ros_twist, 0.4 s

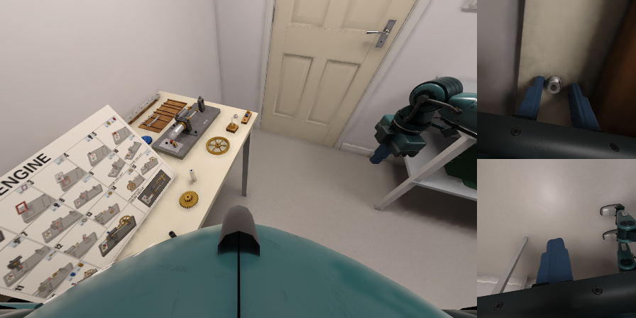R 451 -407 145, 0 0 -100, -100 3 0, 0. L 136 773 18, 0 0 -100, -36 -93 0, 33. Base. Head 0 50. Camera 106 0 558, 64 0 -77, 0 -100 0

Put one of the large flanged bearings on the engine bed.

right_twist: {linear: {x: 0.000, y: 0.000, z: 0.000}, angular: {x: 0.00, y: 0.00, z: 0.00}}
right_gripper: {position: 0.000}
left_twist: {linear: {x: 0.000, y: 0.000, z: 0.000}, angular: {x: 0.00, y: 0.00, z: 0.00}}
left_gripper: {position: 0.000}
cmd_vel: {linear: {x: 0.000, y: 0.000}, angular: {z: 0.000}}
head: {pan: 0.00, tilt: 0.00}
